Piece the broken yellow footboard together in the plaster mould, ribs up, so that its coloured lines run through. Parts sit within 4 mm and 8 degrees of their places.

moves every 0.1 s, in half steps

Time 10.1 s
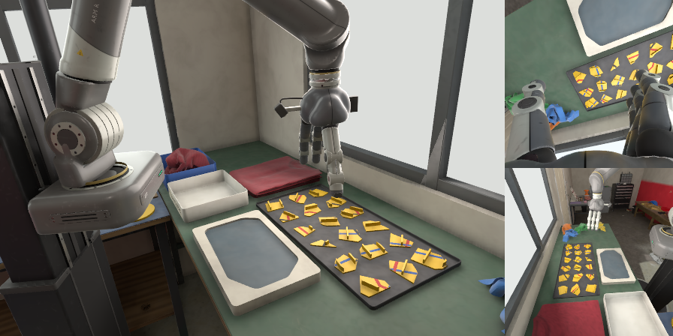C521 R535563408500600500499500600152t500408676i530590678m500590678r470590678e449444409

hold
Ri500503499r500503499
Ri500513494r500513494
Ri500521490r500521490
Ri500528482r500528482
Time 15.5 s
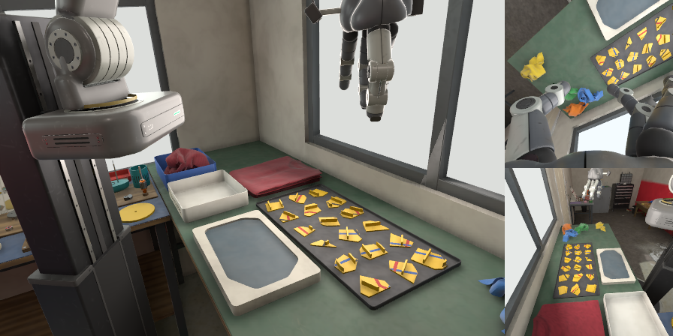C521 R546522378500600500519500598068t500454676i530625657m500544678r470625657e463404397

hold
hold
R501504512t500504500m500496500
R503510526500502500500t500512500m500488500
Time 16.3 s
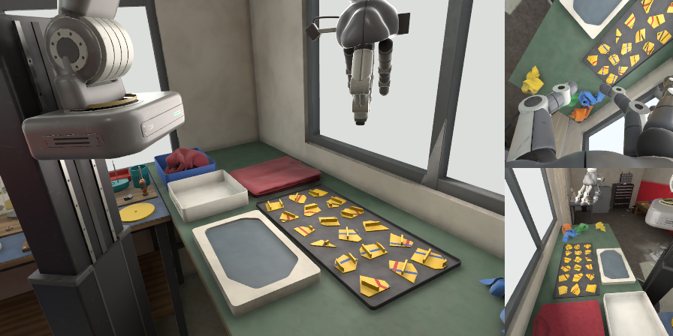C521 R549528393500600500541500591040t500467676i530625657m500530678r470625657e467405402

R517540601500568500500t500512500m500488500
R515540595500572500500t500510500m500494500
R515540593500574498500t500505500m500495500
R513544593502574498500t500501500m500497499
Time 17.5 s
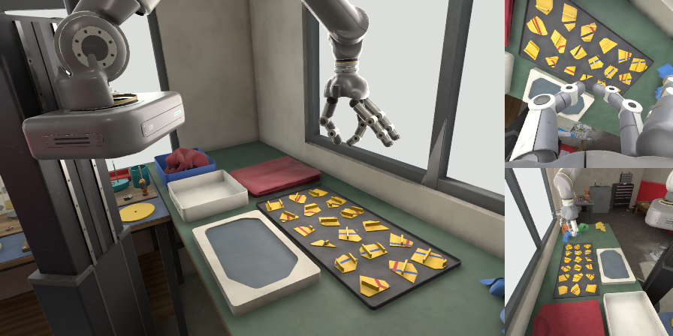C521 R560564462499600500573501432013t500481676i530624657m500517678r470624657e488427443

R513574591500584498500
R513578589500584498500
R514580581502584496500
R514584577502584496500
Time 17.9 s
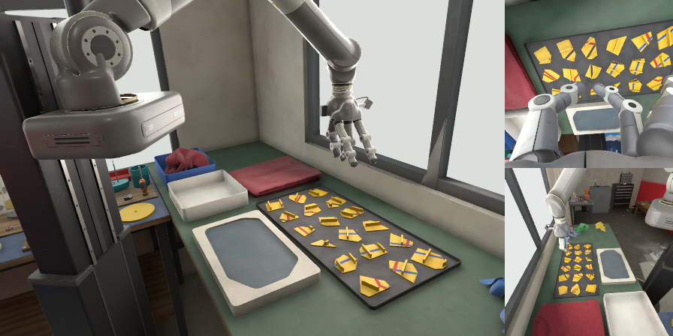C521 R563582481499600500516500401014t500481676i530624657m500517678r470624657e491445462

R512588573502584498500
R512594569500584498500
R511600561500584498500
R509604552502584498500
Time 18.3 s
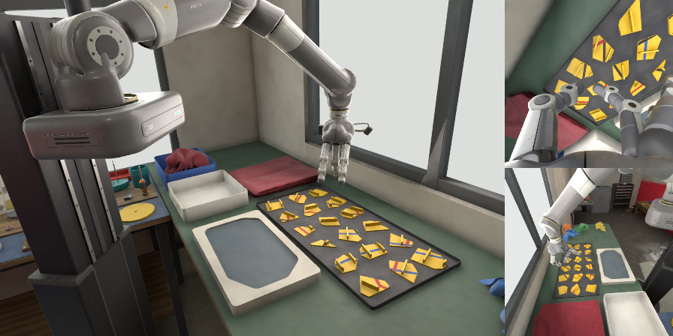C521 R565603496499600499453499412014t500480676i530624657m500517678r470624657e491470476

R508598540502576498500
R505586528502562496500
R503564518502544496500
R502534508502524498500
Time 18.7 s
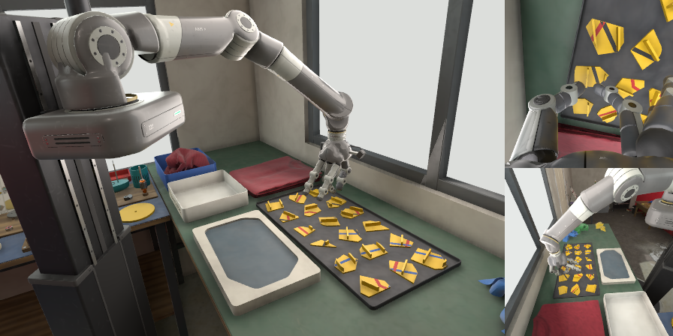C521 R566619502500600499422499438014t500480676i530624657m500517678r470624657e491490480

R502512502502510500500
hold
R502500498
hold
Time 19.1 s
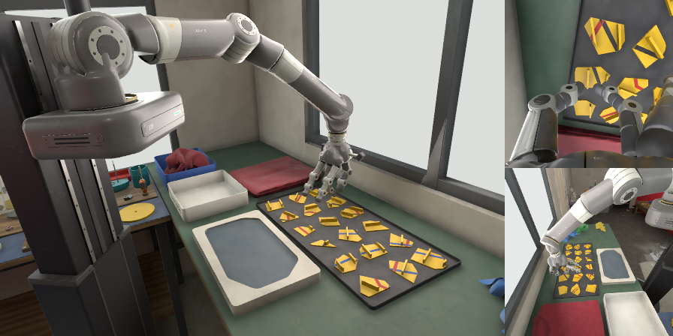C521 R566621502500600500419500441014t500480676i530624657m500517678r470624657e491492480

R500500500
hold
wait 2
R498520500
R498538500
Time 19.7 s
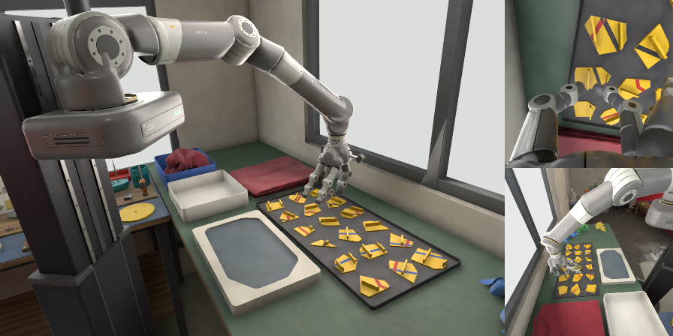C521 R566624502499600500419500441014t500480676i530624657m500517678r470624657e491494480

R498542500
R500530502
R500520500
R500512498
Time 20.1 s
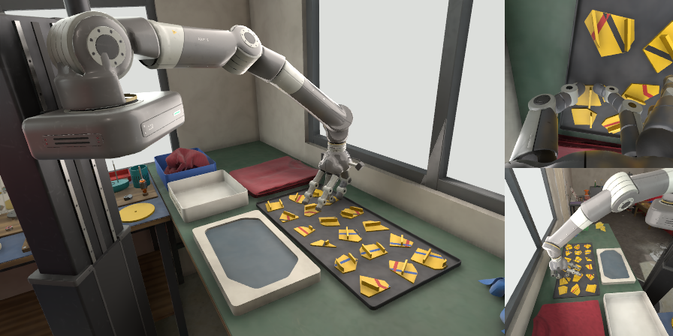C521 R566629503500600500419500441013t500481675i530624657m500517678r470624657e492500478

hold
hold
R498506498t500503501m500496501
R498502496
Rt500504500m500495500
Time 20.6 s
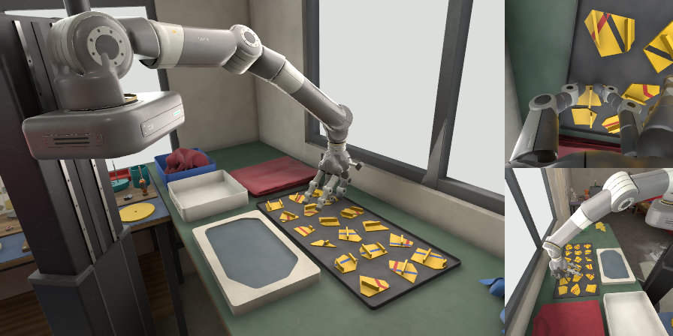C521 R566629503500600501419500441010t500482676i530624657m500516678r470624657e492499478

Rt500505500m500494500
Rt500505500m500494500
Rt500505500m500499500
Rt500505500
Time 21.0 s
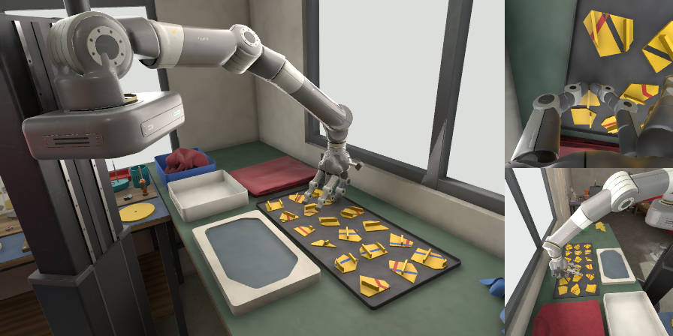C521 R566629503500600500419500441000t500487676i530624657m500511679r470624657e492499478

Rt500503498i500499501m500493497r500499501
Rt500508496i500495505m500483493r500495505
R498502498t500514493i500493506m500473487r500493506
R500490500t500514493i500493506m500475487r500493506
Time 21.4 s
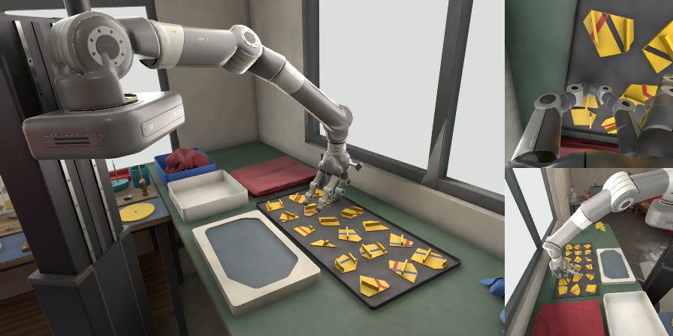C521 R566629502500600500419500441000t500491674i530620661m500506676r470620661e492500478

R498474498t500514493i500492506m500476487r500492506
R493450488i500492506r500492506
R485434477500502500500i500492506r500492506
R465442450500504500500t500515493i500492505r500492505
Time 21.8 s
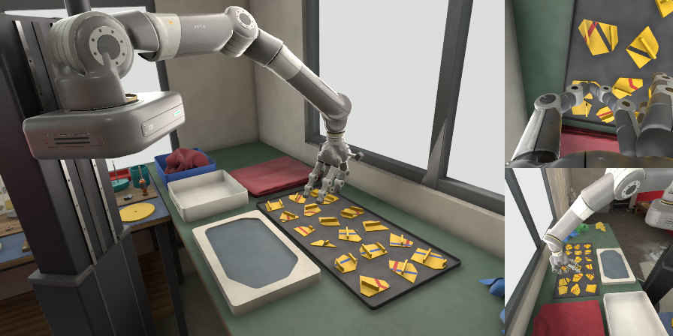C521 R564618499500600501419501442000t500490675i530611668m500507677r470611668e490488480

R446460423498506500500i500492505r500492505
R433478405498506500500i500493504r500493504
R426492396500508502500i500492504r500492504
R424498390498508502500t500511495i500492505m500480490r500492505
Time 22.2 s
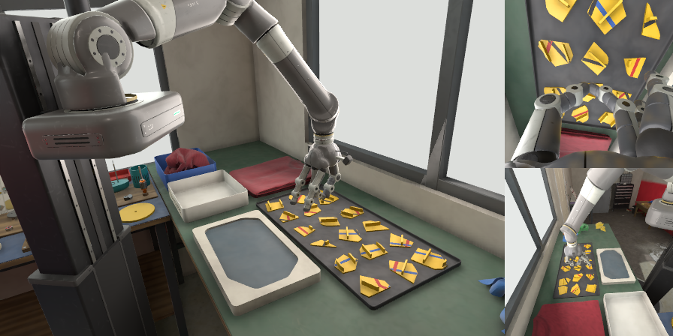C521 R549614477501600501416501447000t500490675i530602673m500507677r470602673e488468478

R424500388498508502500t500505497i500491504m500489495r500491504
R424500390500508502500t500499500i500491504m500499499r500491504
R424500390500508502500t500498499i500500499m500500499r500500499
R428500396498508502500i500506497r500506497
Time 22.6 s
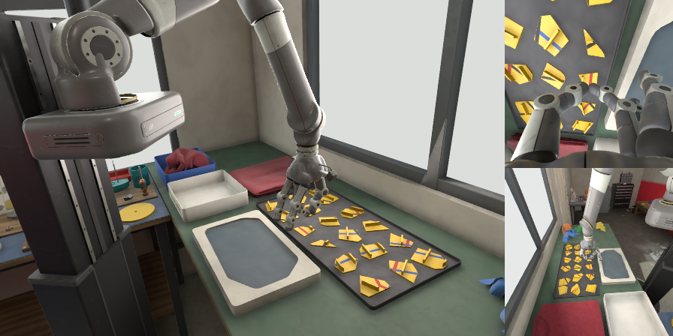C521 R534614456501600501413501451000t500488675i530594677m500508677r470594677e494455465

R431500401498508502500i500511494r500511494e534466426
R437500413500508502500i500511494r500511494e530476430
R448502427500506502500t500506498i500510495m500490496r500510495e527486441
R457502438500504502500t500499501i500522485m500500501r500522485e516496467
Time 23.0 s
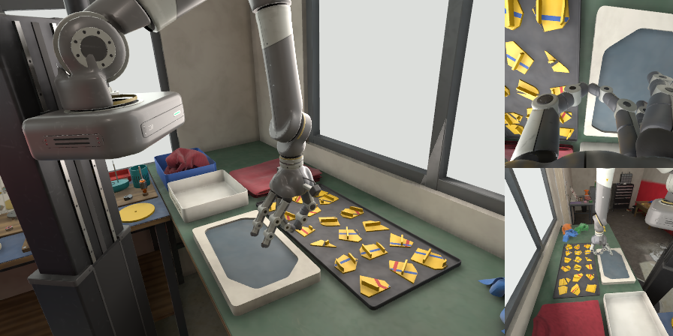C521 R519614435500600500410500456000t500488674i530608669m500507677r470609669e502449448

R459504442498504502500e502508506
R459512446498504500500t500499501e498524530
R463524450500504500500t500501501e504540534
R474526459500504500500e507542524
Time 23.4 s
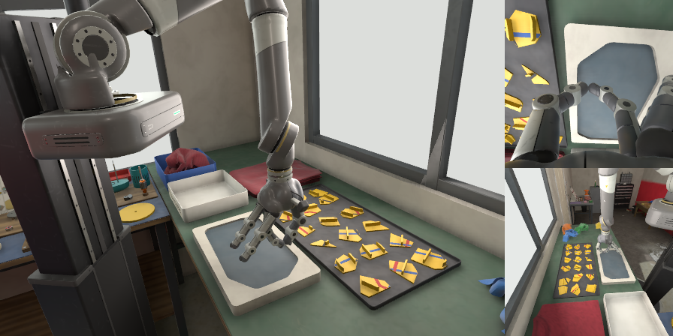C521 R511618423500600500409500459000t500487675i530624657m500509678r470624657e503454452

R489520481t500502500m500499500e505528514
R496510496t500501500m500500499e502514506
Rt500506497i500498501m500489495r500498501
R500500500t500512494i500495505m500479490r500495505
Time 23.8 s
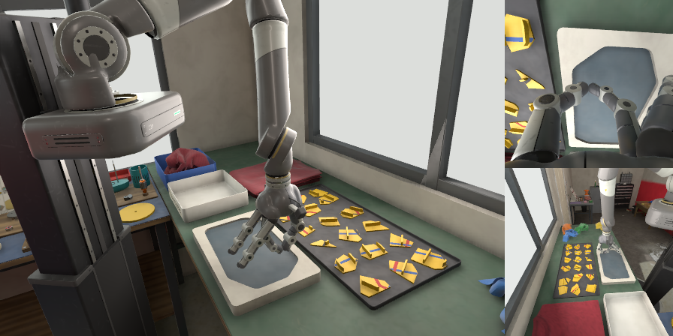C521 R510620422500600500408500460000t500488675i530623658m500507677r470623658e503457454

Rt500516492i500493506m500474486r500493506
Rt500510495i500492506m500484492r500492506
Rt500503498i500492506m500493497r500492506
Rt500499500i500492506m500500499r500492506
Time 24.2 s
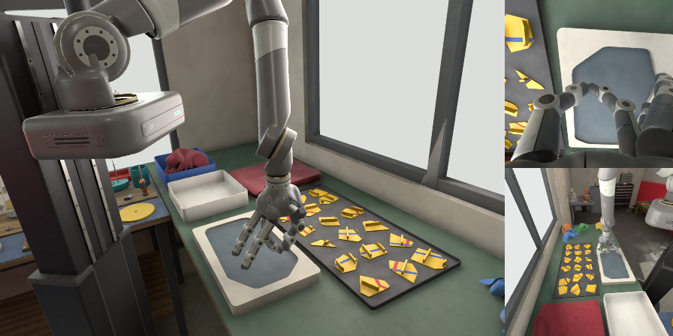C521 R510620422500600500408500460000t500488675i530614665m500506677r470614665e503457454

Rt500499500i500492505m500500499r500492505
Ri500493505m500500499r500493505
Ri500497502m500499500r500497502
hold
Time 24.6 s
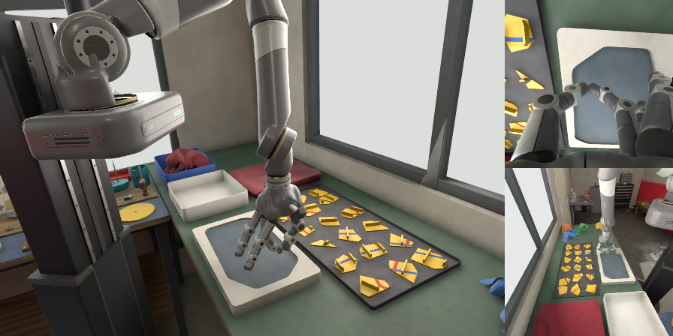C521 R510620422500600500408500460000t500487675i530608670m500508677r470608670e503457454

R500492500t500499500i500502498m500499500r500502498
R500482500t500496500i500509493m500505500r500509494
R509476516t500493501i500514490m500510501r500514490
R522476541500498500500t500493501i500514489m500510501r500515488
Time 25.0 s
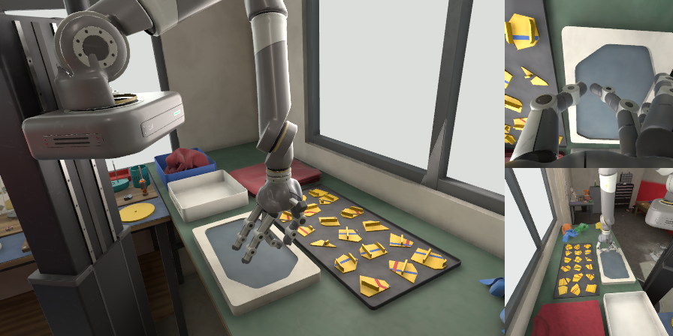C521 R511616424500600500409500460008t500483675i530618662m500514678r470618663e502453452

R535482562i500510492r500509492
R542492570500498500500e495482490
R546500572500496500500t500499500i500505496r500503497e478506543
R551500585500496500500r500503497e457524590
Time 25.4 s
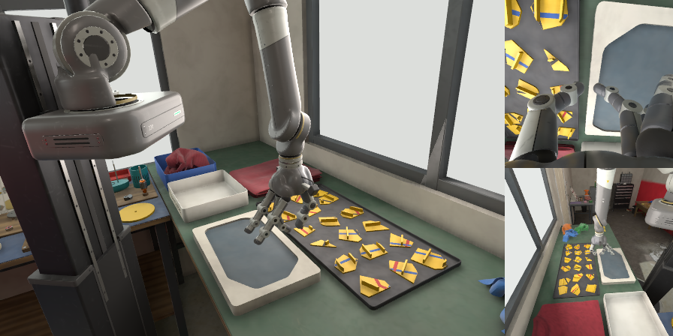C521 R521614440500600500410500457016t500480676i530623658m500518678r470620661e500450453

R557500603500496500500i500503497e443534605
R562500611500496500500t500501500m500499500r500503497
R564500609500496500500r500503497
R566500611500494498500r500503497
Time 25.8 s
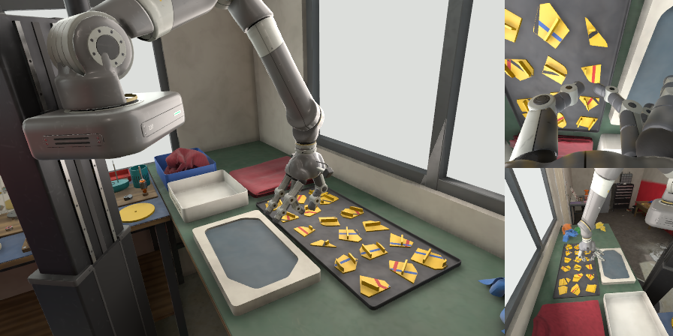C521 R533614461499600500411499455015t500480676i530625657m500518678r470618663e487459475

R566500613500494498500r500506494
R564500613500496498500
R564500611502496498500
R564502611502494500500
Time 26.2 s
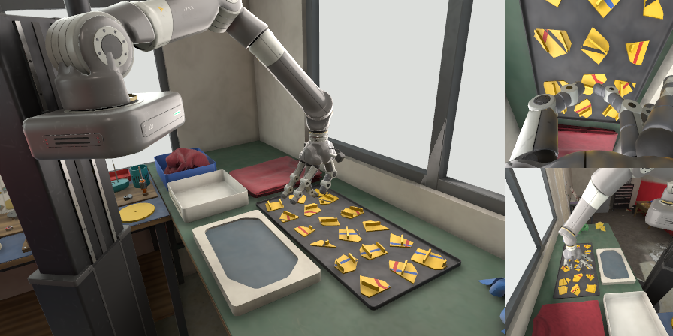C521 R549614490499600499413499451014t500480676i530625657m500518678r470619662e481472485

R566504611502494500500
R557514595502494498500
R542528570
R524530541
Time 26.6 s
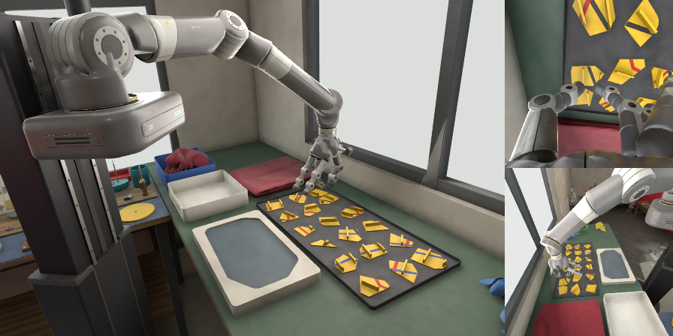C521 R560618508499600499415498448014t500480676i530625657m500518678r470619662e484489486

R511520515504498498500
R506508502
R502504498
hold
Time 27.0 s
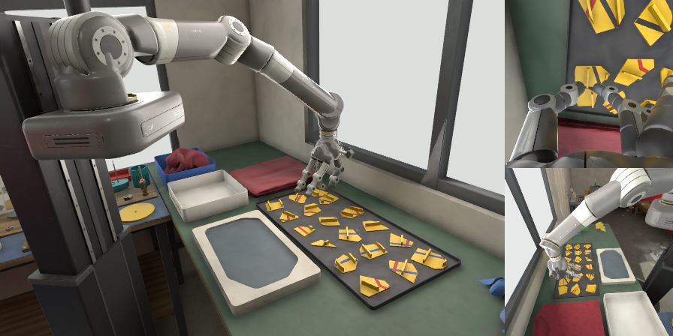C521 R561620509500600500415500447014t500480676i530625657m500518678r470619662e485493485

hold
hold
hold
hold
R500518500
